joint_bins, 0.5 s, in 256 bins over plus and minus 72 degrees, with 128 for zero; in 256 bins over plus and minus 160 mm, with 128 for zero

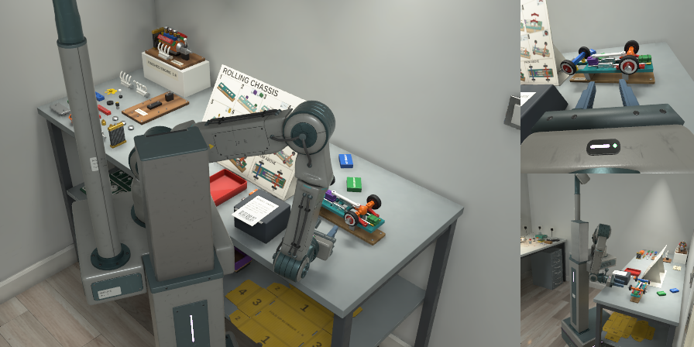R joints 122 64 -10 125 99 89 -1, -20 -412 70, 69 -70 -20, -73 -68 -10, 43. Torso joints 580. Base. Camera -1190 162 1134, 78 -26 -57, -32 -95 0

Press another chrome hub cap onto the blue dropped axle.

110 119 113 122 89 114 123 101 128 128 128 128
